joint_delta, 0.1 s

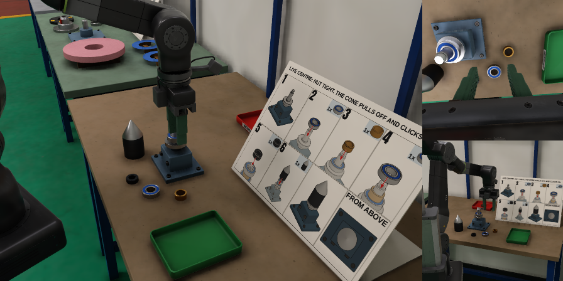R joints 33 22 88 0 70 -11, 391 -294 147, 0 1 -100, -39 -92 -1, 45. Torso joints 391. Base. Camera -135 -875 595, 63 58 -51, 68 -74 0

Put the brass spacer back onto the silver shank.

R535529533497438466500 B500500500
